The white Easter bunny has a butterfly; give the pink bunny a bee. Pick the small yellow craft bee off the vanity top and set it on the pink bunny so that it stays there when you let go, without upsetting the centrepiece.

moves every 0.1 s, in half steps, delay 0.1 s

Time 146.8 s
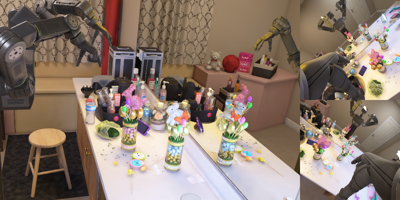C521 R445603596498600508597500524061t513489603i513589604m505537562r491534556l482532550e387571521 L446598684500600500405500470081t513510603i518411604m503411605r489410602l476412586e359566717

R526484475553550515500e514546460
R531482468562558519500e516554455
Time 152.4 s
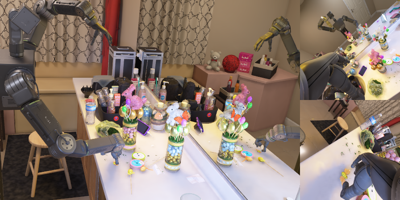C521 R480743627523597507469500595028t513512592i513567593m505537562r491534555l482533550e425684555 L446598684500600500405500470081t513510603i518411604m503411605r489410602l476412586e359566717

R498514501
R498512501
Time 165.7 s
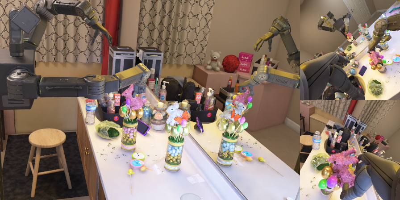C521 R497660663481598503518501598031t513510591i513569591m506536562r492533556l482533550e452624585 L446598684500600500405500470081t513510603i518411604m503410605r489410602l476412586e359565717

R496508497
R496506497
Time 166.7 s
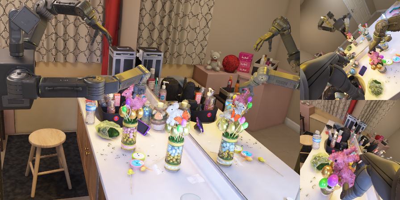C521 R497662663481598504519500598030t513510591i513568591m506536562r492533556l482533550e452625584 L446598684500600500405500470081t513510603i518411604m503411605r489410602l476412586e359565717

Ri499502501
hold
R496500497
R496494497
R497484495i499502502
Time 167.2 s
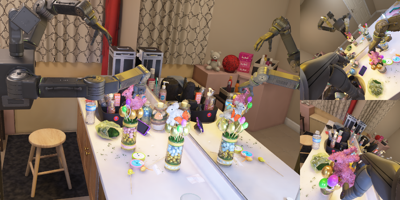C521 R497662663481598504519500598030t513510591i513569591m506536562r492533556l482533550e452625584 L446598684500600500405500470081t513510603i518411604m503411605r489410602l476412586e359565717

R499470487
R502462472i500499500
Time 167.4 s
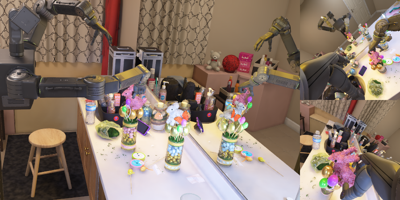C521 R497661663481598503519500598031t513510591i513570592m506536562r492533556l482533550e452624584 L446598684500600500405500470081t513510603i518411604m503410605r489410602l476412586e359566717

R504460452
R502460428i500499499
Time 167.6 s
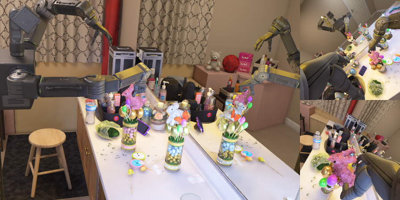C521 R497658661481598503519500598031t513510591i512570593m506536562r492533556l482533550e452623583 L446598684500600500405500470081t513510603i518411604m503411605r489410602l476412586e359565717

R493460410
R485460401e496476402
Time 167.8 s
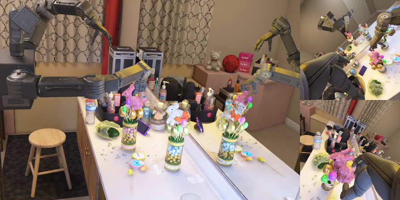C521 R498655657481598503519500598031t513510591i513569592m506536562r492533556l482533550e453621578 L446598684500600500405500470081t513510603i518411604m503410605r489410602l476412586e359565717

R478460397e490470399
R476464405e486466409
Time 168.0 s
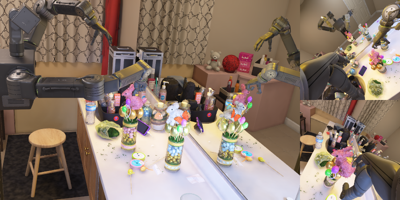C521 R497652649481598503519500598031t513510591i513569592m506536562r492533556l482533550e453620570 L446598684500600500405500470081t513510603i518411604m503411605r489410602l476412586e359566717

R476468416e483470422
R479474432
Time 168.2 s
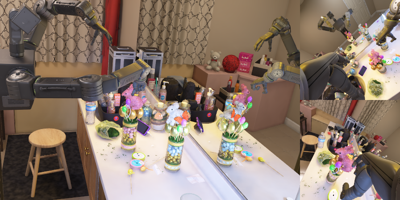C521 R495649640482598503519500598031t513510591i513569592m506536562r492533556l482533550e452617561 L446598684500600500405500470081t513510603i518411604m503411605r489410602l476412586e359566717

R483478446
R487484462
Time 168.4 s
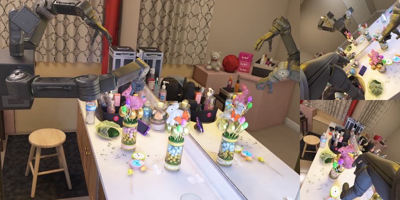C521 R494647634481598503519500598031t513510591i513569592m506536562r492533556l482533550e450615555 L446598684500600500405500470081t513510603i518411604m503410605r489410602l476412586e359566717

hold
hold
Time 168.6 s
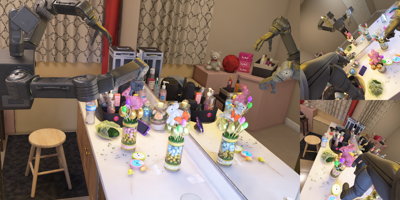C521 R493645630481598503519500598031t513510591i513569592m506536562r492533556l482533550e449614552 L446598684500600500405500470081t513510603i518411604m503411605r489410602l476412586e359566717

R496498497
hold
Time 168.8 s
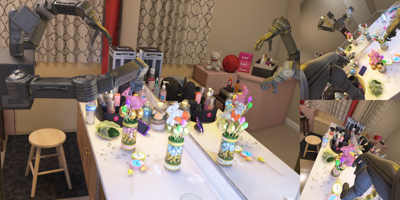C521 R492645629481598503519500598031t513510591i513569592m506536562r492533556l482533550e449614551 L446598684500600500405500470081t513510603i518411604m503410605r489410602l476412586e359566717

hold
hold
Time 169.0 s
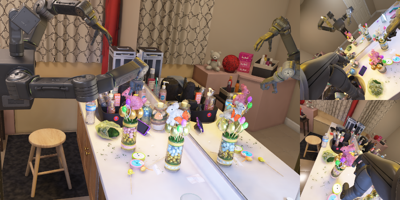C521 R492645629481598503518500598031t513510591i513569592m506536562r492533556l482533550e449614551 L446598684500600500405500470081t513510603i518411604m503410605r489410602l476412586e359566717

hold
hold
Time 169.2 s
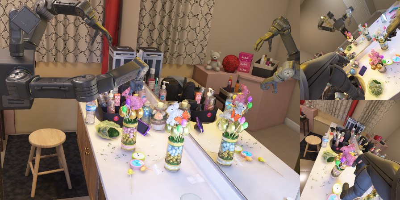C521 R492645629481598503518501598031t513510591i513569592m506536562r492533556l482533550e449614551 L446598684500600500405500470081t513510603i518411604m503411605r489410602l476412586e359566717

hold
hold
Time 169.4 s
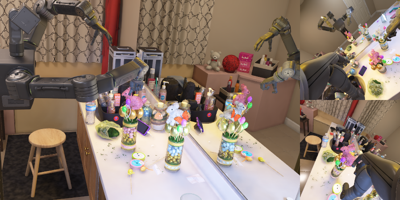C521 R492645629481598503518501598031t513510591i513569592m506536562r492533556l482533550e449614551 L446598684500600500405500470081t513510603i518411604m503411605r489410602l476412586e359566717

hold
hold
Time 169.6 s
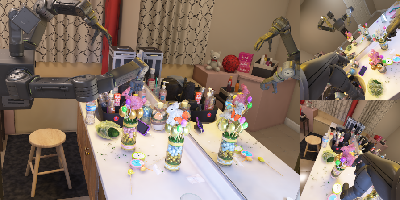C521 R492645629481598503518501598031t513510591i513569592m506536562r492533556l482533550e449614551 L446598684500600500405500470081t513510603i518411604m503410605r489410602l476412586e359566717

done
